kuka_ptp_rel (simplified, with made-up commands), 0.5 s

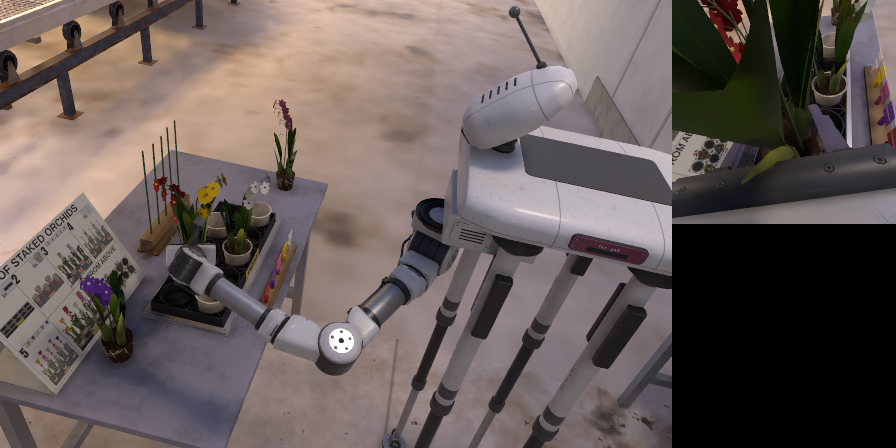R joints -67 78 77 86 55 67 59, 828 74 220, 32 -80 -51, -93 -36 -1, 58. Torso joints 679. Base. Camera 376 998 1107, 9 -79 -61, -97 -20 13

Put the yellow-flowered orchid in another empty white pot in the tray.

PTP_REL {A1 2.82, A2 -2.61, A3 0.35, A4 -5.07, A5 -3.58, A6 14.27, A7 13.40}
GRIP(48.1)
